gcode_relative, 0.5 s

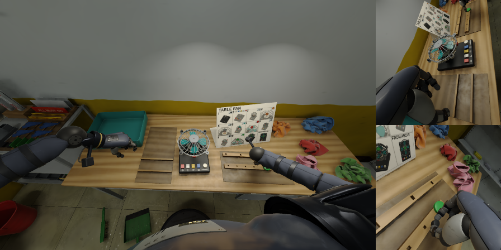R 336 -499 83, 0 0 -100, 1 -100 0, 3, tips 15 34 123, 16 60 125, 7 45 63, -10 43 56, -22 41 51. L 450 200 290, 0 0 -100, -36 93 0, 26, tips 15 -19 125, 15 -75 125, 6 -43 74, -10 -40 66, -22 -39 59. Camera 125 -16 823, 62 -13 -77, -21 -98 0

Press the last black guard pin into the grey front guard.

T1 G91 G1 X27.2 Y70.2 Z50.9 A0.0 B-0.1 C11.5 S0.0
T2 G91 G1 X0.0 Y0.0 Z0.0 A0.0 B0.0 C0.0 S25.5
